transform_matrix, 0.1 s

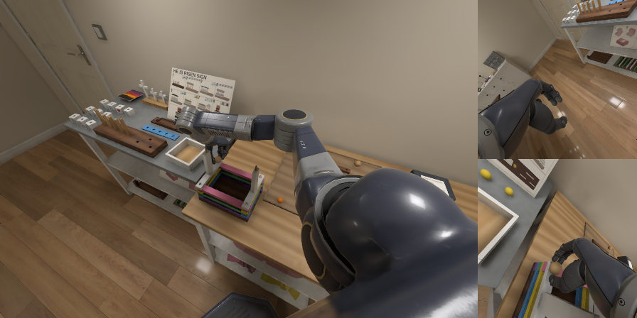R 574 -261 119, -18 10 -98, 31 -94 -15, 29, tips 13 26 124, 24 69 125, 6 70 126, -10 43 56, -22 41 51. L 386 411 250, 0 0 -100, -99 -17 0, 32, tips 15 -23 124, 23 -70 125, 7 -70 125, -10 -40 66, -22 -39 59. Base. Head -34 46. Camera 101 -44 651, 57 -39 -72, -56 -83 0
right matrix: 0.935 0.306 -0.177 0.574 0.326 -0.941 0.095 -0.261 -0.137 -0.147 -0.980 0.119; gripper: 0.029; thumb: 0.013 0.026 0.124; index: 0.024 0.069 0.125; middle: 0.006 0.070 0.126; ring: -0.010 0.043 0.056; little: -0.022 0.041 0.051
left matrix: 0.171 -0.985 0.001 0.386 -0.985 -0.171 -0.001 0.411 0.002 0.000 -1.000 0.250; gripper: 0.032; thumb: 0.015 -0.023 0.124; index: 0.023 -0.070 0.125; middle: 0.007 -0.070 0.125; ring: -0.010 -0.040 0.066; little: -0.022 -0.039 0.059
base: 0.000 0.000 0.000
head: -0.600 0.804

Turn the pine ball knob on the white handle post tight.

right matrix: 0.699 0.689 -0.191 0.572 0.703 -0.711 0.012 -0.262 -0.127 -0.143 -0.982 0.119; thumb: 0.014 0.025 0.124; middle: 0.006 0.069 0.126; ring: -0.010 0.042 0.060; little: -0.022 0.039 0.056
left matrix: 0.171 -0.985 0.000 0.386 -0.985 -0.171 0.000 0.410 0.000 0.000 -1.000 0.251; middle: 0.006 -0.071 0.125; little: -0.021 -0.039 0.058
